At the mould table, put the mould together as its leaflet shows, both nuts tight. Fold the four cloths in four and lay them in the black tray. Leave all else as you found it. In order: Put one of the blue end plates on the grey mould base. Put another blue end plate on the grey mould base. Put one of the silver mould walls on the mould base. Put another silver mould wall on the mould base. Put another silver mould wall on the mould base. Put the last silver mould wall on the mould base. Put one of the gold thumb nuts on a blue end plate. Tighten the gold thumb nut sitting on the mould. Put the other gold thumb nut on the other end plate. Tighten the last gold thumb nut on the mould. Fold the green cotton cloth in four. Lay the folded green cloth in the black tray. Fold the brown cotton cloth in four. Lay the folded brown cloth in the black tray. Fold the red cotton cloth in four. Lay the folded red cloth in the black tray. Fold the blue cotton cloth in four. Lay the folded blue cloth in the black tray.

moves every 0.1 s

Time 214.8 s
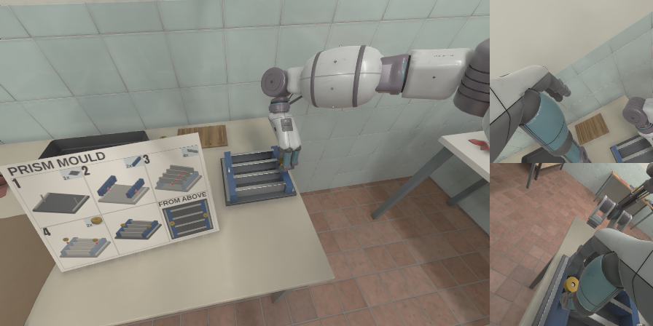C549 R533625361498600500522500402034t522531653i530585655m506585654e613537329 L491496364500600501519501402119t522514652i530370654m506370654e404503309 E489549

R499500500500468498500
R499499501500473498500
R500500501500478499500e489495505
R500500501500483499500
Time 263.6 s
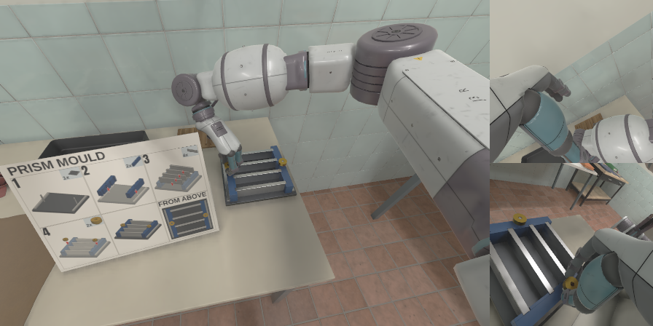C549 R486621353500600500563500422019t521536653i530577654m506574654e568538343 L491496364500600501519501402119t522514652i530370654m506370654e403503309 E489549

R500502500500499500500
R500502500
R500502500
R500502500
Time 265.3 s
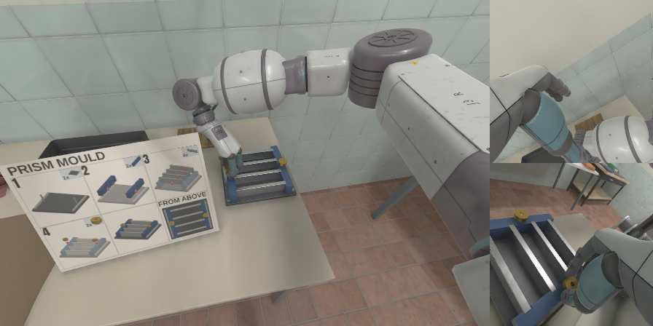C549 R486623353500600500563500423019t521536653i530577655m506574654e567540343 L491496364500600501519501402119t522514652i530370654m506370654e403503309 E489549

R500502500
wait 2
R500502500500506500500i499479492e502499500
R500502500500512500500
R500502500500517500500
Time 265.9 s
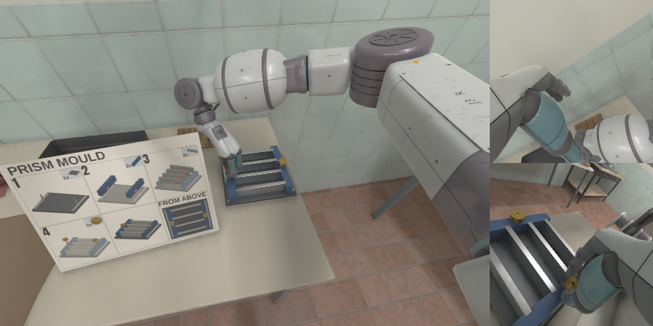C549 R486623353500600500558500418019t521536653i530577654m506574654e568540343 L491496364500600501519501402119t522514652i530370654m506370654e403503309 E489549

R500502500500520501500
R500502500500523501500e517504497
R500502500500527500500
R500502500500530500500e522503496
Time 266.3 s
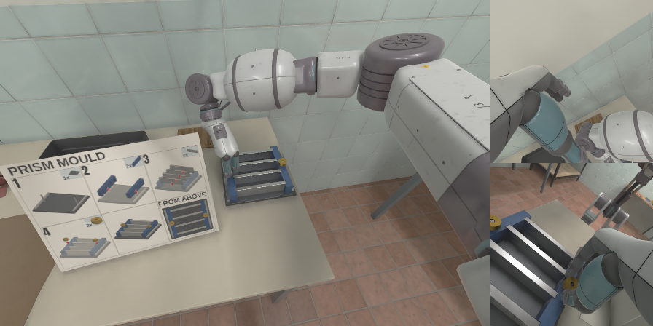C549 R486624353501600501530500405019t521536653i530577654m506574654e573542342 L491496364500600501519501402119t522514652i530370654m506370654e403503309 E489549

R500502500500532501500
R500502499500533501500e530504494
R500502499499533501500
R500502499499533501500e533502491
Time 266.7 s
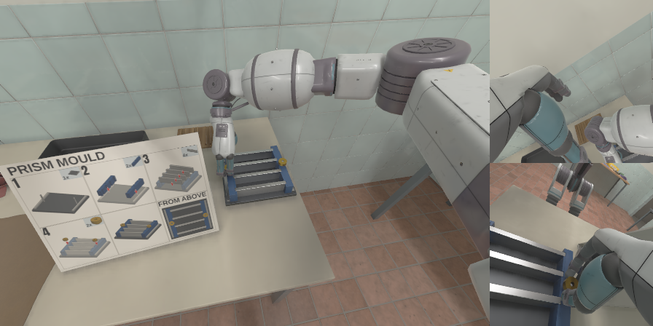C549 R485623353501600500486501401019t521536653i530577654m506574654e584543340 L491496364500600501519501402119t522514652i530370654m506370654e403503309 E489549

R500502499500533501500
R500502499500534501500m500496499
R500502499500534501500e534499488
R500502499500533501500
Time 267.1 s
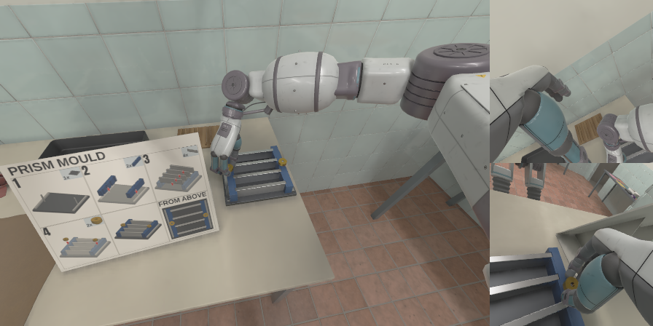C549 R485624353501600500444501417019t521536653i529577654m505574654e596543336 L491496364500600501519501402119t522514652i530370654m506370654e403503309 E489549

R500502499500533501500e530493488
R500502499500533501500
R500502499500534501500
R500502499500534501500e524487488
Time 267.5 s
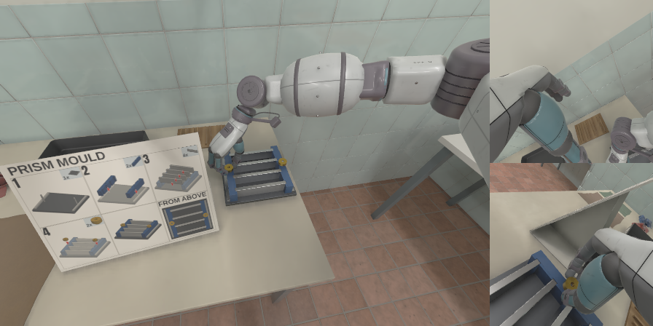C549 R485624353501600500413501451019t521536653i529577654m505574654e607540332 L491496364500600501519501402119t522514652i530370654m506370654e403503309 E489549

R500502499500533501500
R500502499500532501500e515477491
R500502499500532501500
R500501499500530501500
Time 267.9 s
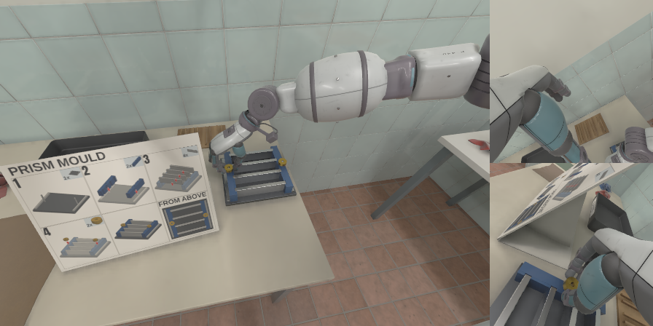C549 R485624353500600500400500493019t521536653i529577654m505574654e613531328 L491496364500600501519501402119t522514652i530370654m506370654e403503309 E489549

R499502498500528500500e509493495
R499502498500527500500e513515494
R500502498500528500500e515535493
R500502499501530500500e511536494
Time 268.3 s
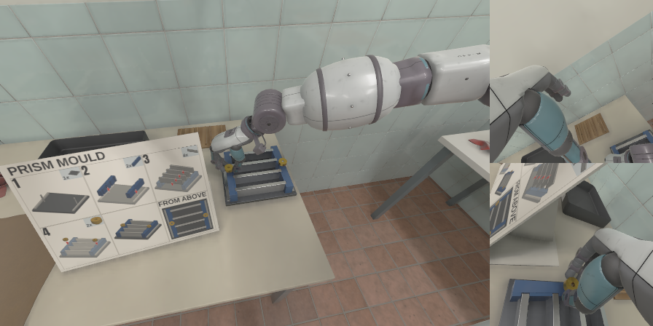C549 R485623353500600499405500531019t520536653i529576654m505574654e618533326 L491496364500600501519501402119t522514652i530370654m506370654e403503309 E489549

R500502499501532500500
R499502499501533500500
R499502499500533500500
R500502499500531500500e489515506
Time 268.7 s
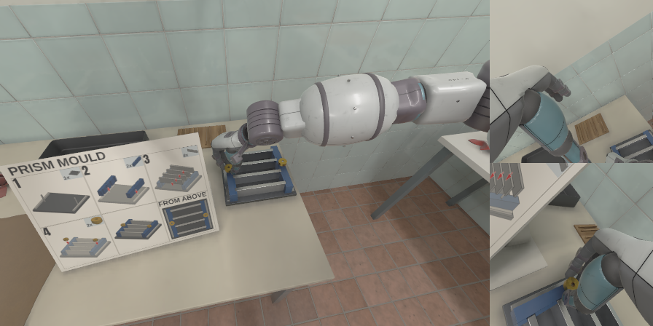C549 R485624353500600500428500569019t519536653i529576654m505574655e618544326 L491496364500600501519501402119t522514652i530370654m506370654e403503309 E489549

R500502499501529500500
R500502499501526499500t507526492
R500502499500522499500
R499502499500519499500e483505509
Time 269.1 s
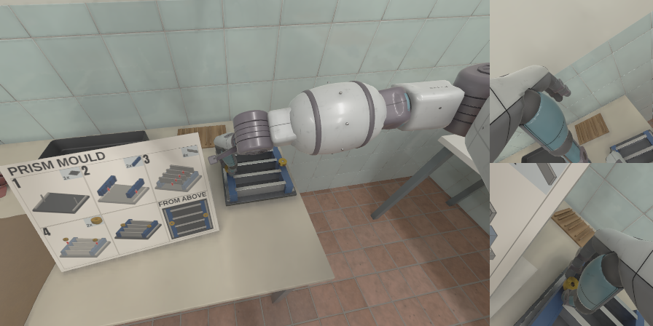C549 R485624353499600500457500590019t520536653i529577654m505574654e612548328 L491496364500600501519501402119t522514652i530370654m506370654e403503309 E489549

R500502498500515499500
R500502498500511499500
R499502498500506499500
hold
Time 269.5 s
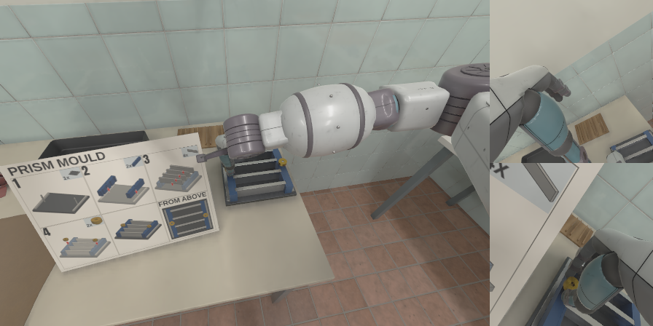C549 R485624353500600500472500596019t520536653i529577654m505574655e608549330 L491496364500600501519501402119t522514652i530370654m506370654e403503309 E489549

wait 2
Rt506523493i500481493
Rt503510497i500491497m500498499
Rt500499500i499500500m500501500
Ri499501500
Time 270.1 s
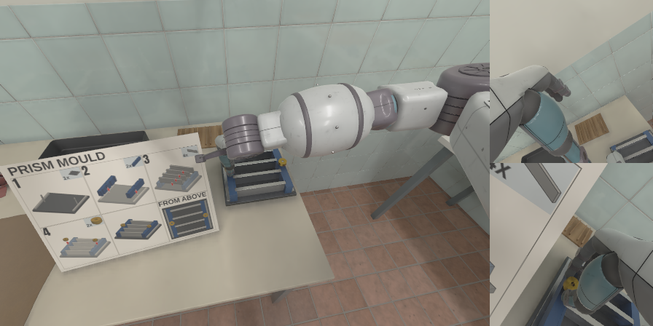C549 R485624353500600500472500596021t520535653i530578654m505575655e608549331 L491496364500600501519501402119t522514652i530370654m506370654e403503309 E489549

Rm500501500
Rt500499500i500500499m500501500
R500501499t500498500i500501500m500502500
Rt501494500i500505500m500506500
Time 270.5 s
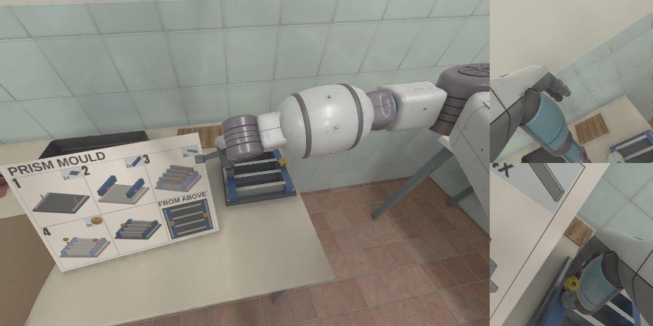C549 R485624353500600500472500596025t520534653i529580654m505577655e608550331 L491496364500600501519501402119t522514652i530370654m506370654e403503309 E489549

Rt501495500i501507500m501510499
Rt501498500i501506500
Ri500502500m501504500
Rm500500501
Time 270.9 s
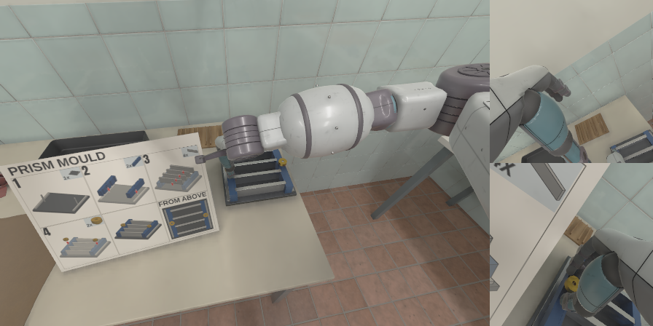C549 R485624353500600500472500596036t521530653i530586654m506587654e608550331 L491496364500600501519501402119t522514652i530370654m506370654e403503309 E489549

Ri500499500
Rm500499500
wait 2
R500500500500493500500
R500500500500485500500
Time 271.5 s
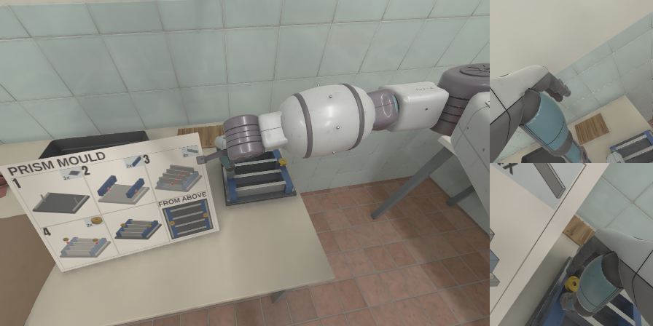C549 R485624353500600500466500594035t521530653i530586654m506585655e608549330 L491496364500600501519501402119t522514652i530370654m506370654e404503309 E489549

R501500500500478501500e518491491
R501500500500474501500
R501500499499469501500
R501500500499465501500e518484490
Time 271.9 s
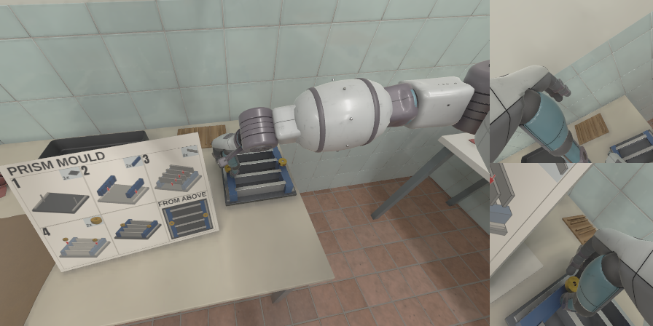C549 R485624352501600500433500575035t521530653i530586654m506585655e615546327 L491496364500600501519501402119t522514652i530370654m506370654e403503309 E489549

R501500500499464501500
R500499500499465501500
R500500500499467501500e500475500
R501500501499469501500
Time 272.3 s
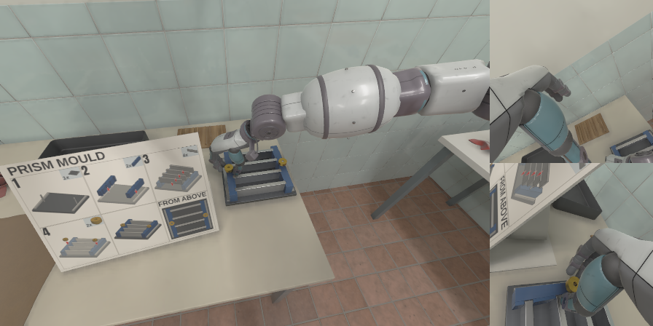C549 R485624352501600501407501536035t521530653i530585654m506585655e618537325 L491496364500600501519501402119t522514652i530370654m506370654e403503309 E489549

R501499502499471501500e495481503
R500500501499472501500
R500499501499471501500e497522502
R500500500499470500500e498543501
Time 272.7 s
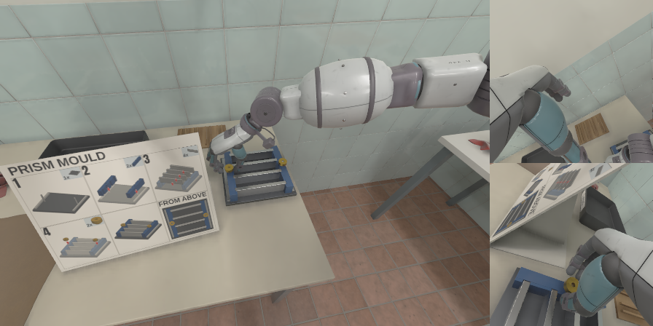C549 R485624353500600501400500496035t521530653i530585654m506585655e616536327 L491496364500600501519501402119t522514652i530370654m506370654e404503309 E489549

R501501500499468500500e492546503
R500501500499462500500
R500500501499458500500
R499500500499456500500
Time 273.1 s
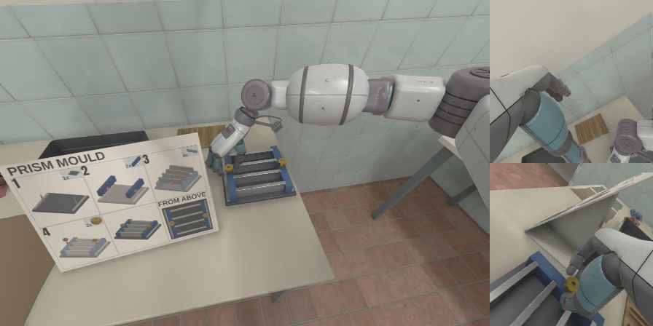C549 R486624353499600501415500447035t521530653i530585654m506585655e611550329 L491496364500600501519501402119t522514652i530370654m506370654e403503309 E489549

R499500500499455499500e460508518
R500500500499455499500
R500500501500455499500e455499518
R500501501500455499500
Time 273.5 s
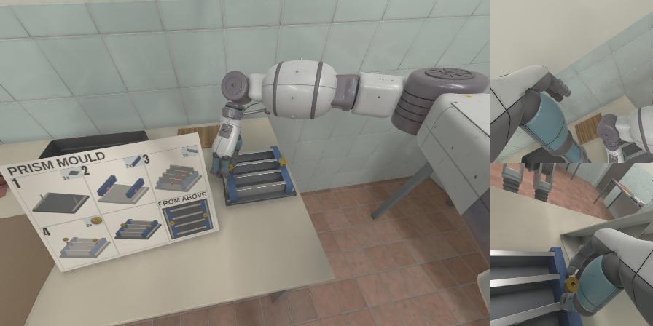C549 R486624353498600500462500407035t521530653i530585654m506585655e596553335 L491496364500600501519501402119t522514652i530370654m506370654e403503309 E489549

R499499501500456498500e454492515
R499500501500457498500e454486514
R499499501500458498500
R500500500500461498500e465490508
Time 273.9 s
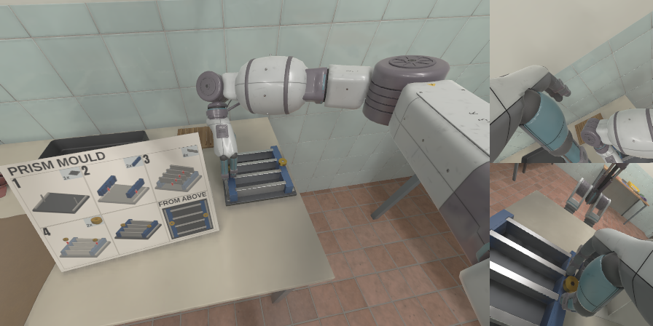C549 R486624353498600499520500402035t521530653i530585654m506585655e580550341 L491496364500600501519501402119t522514652i530370654m506370654e404503309 E489549

R500500500501466498500
R500500501501471499500e478490504
R500501500501476499500e480483504
R500499500501481499500e483478504
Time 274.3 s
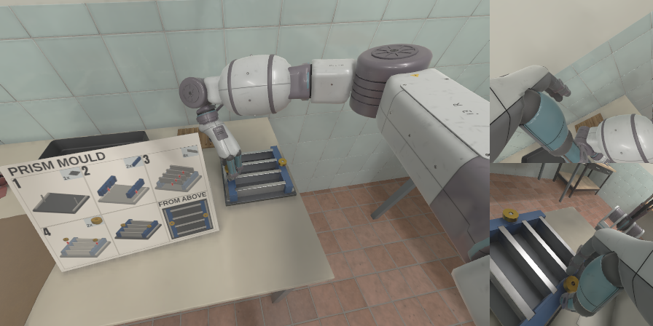C549 R485624353499600500555501417035t521530653i530585654m506585655e571546343 L491496364500600501519501402119t522514652i530370654m506370654e403503309 E489549

R500499500500486499500
R500500500500492499500
hold
hold
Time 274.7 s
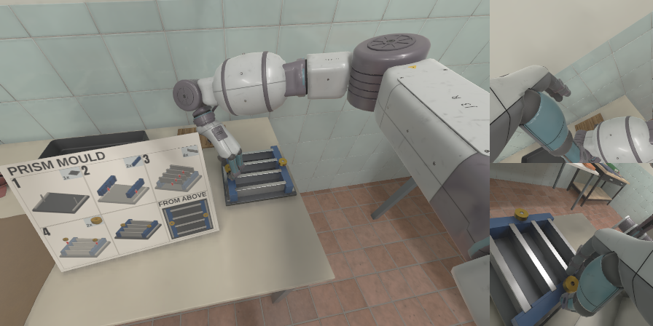C549 R486624353500600500564500423035t521530653i530585654m506585655e568542343 L491496364500600501519501402119t522514652i530370654m506370654e403503309 E489549

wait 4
R499500500
hold
hold
hold
Rt500502500i500498500m500497500
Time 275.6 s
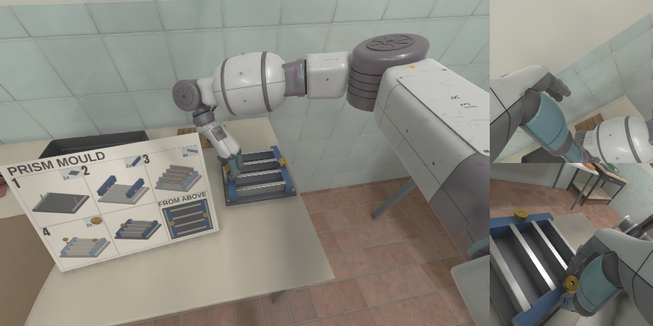C549 R485624353500600500563500423035t521530653i530585654m506585655e567542343 L491496364500600501519501402119t522514652i530370654m506370654e403503309 E489549

Rt500504500i500496500m500495500
Rm500495500
Rt500504500i500496500m500495500
Rt500503500i500496500m500495500
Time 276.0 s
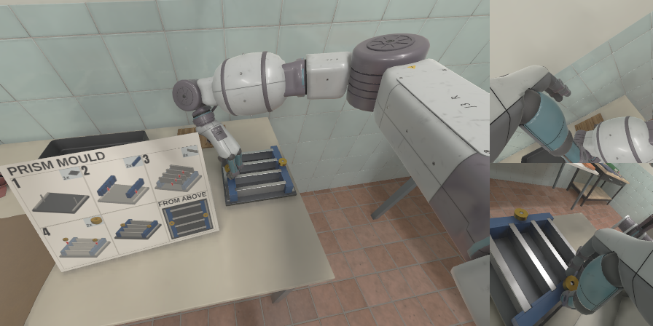C549 R485624353500600500563500423025t521534653i530581654m506579655e567542343 L491496364500600501519501402119t522514652i530370654m506370654e403503309 E489549

Rt500503500i500496500m500495500
Rt500498500i500501500m500495500
Rt500502500i500498500m500499500
R500500500t501513497i500492498m500497498
Rt502521494i499487496m500495497
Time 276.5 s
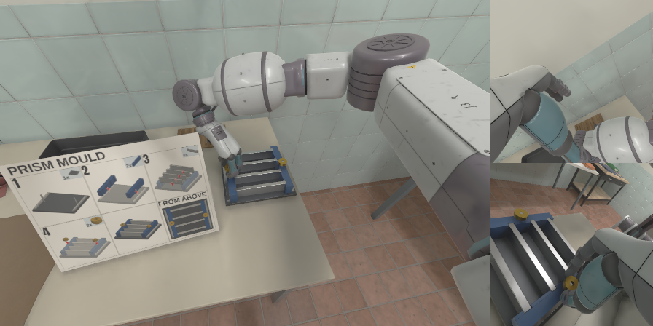C549 R485624353500600500563500423021t521536653i530579655m506576654e567542343 L491496364500600501519501402119t522514652i530370654m506370654e403503309 E489549

hold
Ri499488497m500494498
hold
Rt502519495i500487496
hold
Rt502520494i500487496m501494498
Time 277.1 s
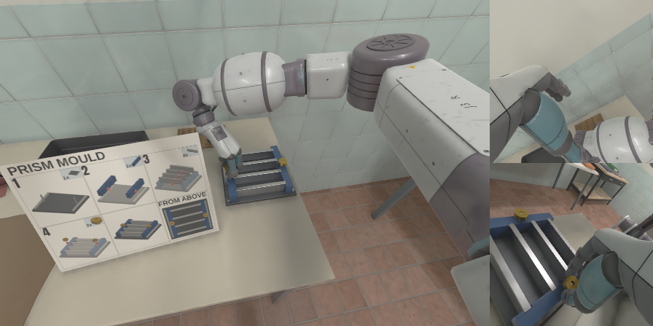C549 R485624353500600500563500423019t521537653i530578654m505575654e567542343 L491496364500600501519501402119t522514652i530370654m506370654e403503309 E489549

R500500500500504500500t502521494
R500500500500510500500i499486496
R500500499500516500500t502522493i499486495m500494497e509501499
R501500499500519500500
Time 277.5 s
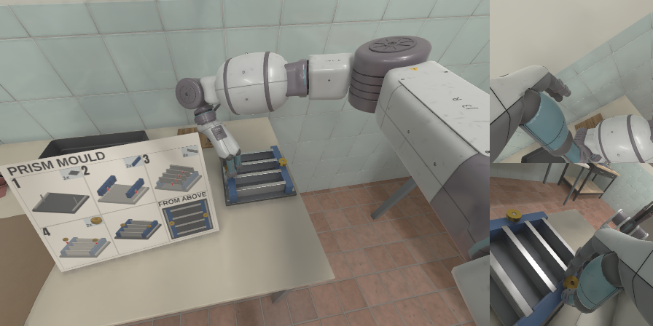C549 R485624353500600500554500416019t521537653i530578655m506575654e569543343 L491496364500600501519501402119t522514652i530370654m506370654e403503309 E489549

R500500499500522500500t502523493i499485495
R500499499500526500500t503525491i499484494m501493497e518504497
R500500499500529501500t504526491
R500500498500531501500e526503495
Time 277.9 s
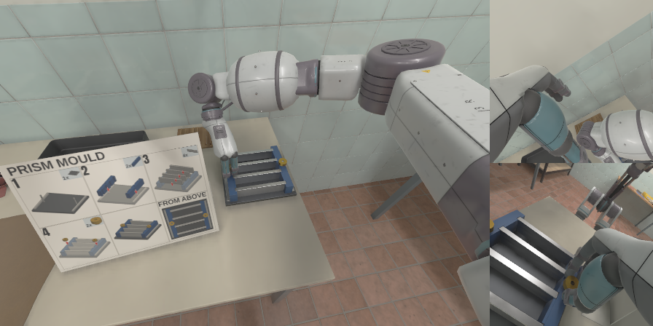C549 R485624353501600501522500402018t520538653i531578654m506574654e576544342 L491496364500600501519501402119t522514652i530370654m506370654e403503308 E489549

R500499498500532501500
R500499498500533501500
R500499498499533501500e533502491
R500499498499533501500
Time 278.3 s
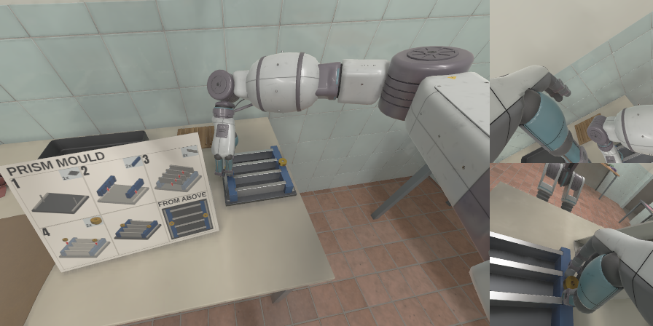C549 R485624353501600500477501403018t520537653i531577654m506574654e587545339 L491496364500600501519501402119t522514652i530370654m506370654e403503308 E489549

R500499498500533501500
R499500498500533501500e533498489
R499500498500532501500
R499499498500532501500
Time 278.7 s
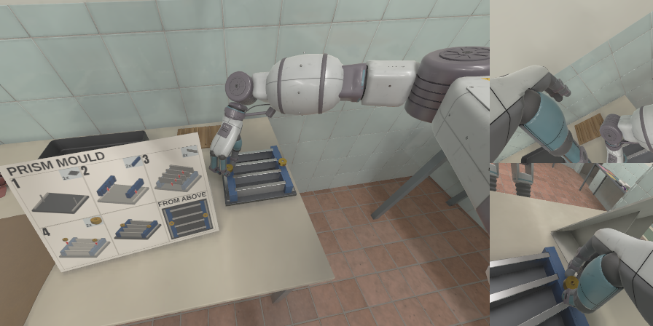C549 R485624353501600500436501423018t520537653i531577654m506574654e599544335 L491496364500600501519501402119t522514652i530370654m506370654e403503309 E489549

R499499498500533501500e530493487
R499499497500533501500
R499499497500533501500
R499500497500532501500e522484489
